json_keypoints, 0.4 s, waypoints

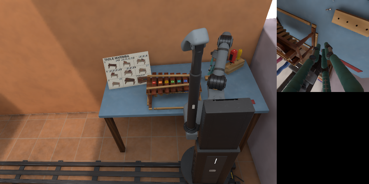R 522 -65 130, -42 35 -83, 73 -41 -55, 18. Base. Camera -740 295 1329, 67 15 -73, 6 -99 -15
{"arm": {"points": [572.9, -107.3, 229.8, 508.1, -56.9, 140.2, 536.0, -72.6, 119.3]}, "base": [0.0, 0.0, 0.000]}

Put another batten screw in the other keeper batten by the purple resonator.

{"arm": {"points": [612.9, -113.8, 204.4, 562.7, -99.9, 94.6, 599.5, -100.2, 84.4]}, "base": [0.0, -0.1, 0.000]}
